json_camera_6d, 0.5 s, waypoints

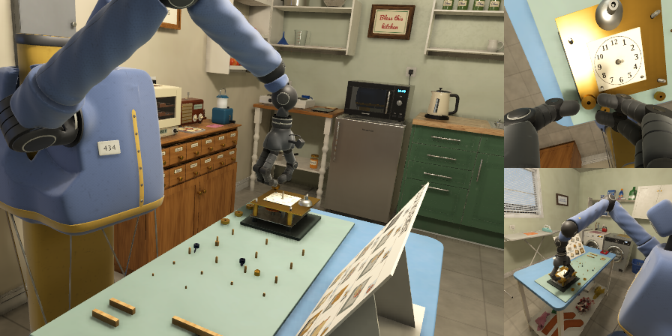R 73 48 1254, -8 96 26, -72 12 -68, 25, tips 0 -24 158, 15 23 160, -15 23 160. Base. Camera 472, 8 -96 -26
{"arm": {"position": [0.073, 0.048, 1.254], "rotation": [0.686, 0.242, -0.686, -0.723, 0.120, -0.680], "gripper": 0.025, "thumb": [0.000, -0.024, 0.158], "index": [0.015, 0.023, 0.160], "middle": [-0.015, 0.023, 0.160]}, "base": [0.000, 0.000, 0.000]}

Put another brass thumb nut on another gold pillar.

{"arm": {"position": [0.014, 0.062, 1.261], "rotation": [0.811, 0.215, -0.544, -0.579, 0.169, -0.798], "gripper": 0.026, "thumb": [0.000, -0.025, 0.158], "index": [0.015, 0.023, 0.160], "middle": [-0.015, 0.023, 0.160]}, "base": [0.000, 0.000, 0.000]}
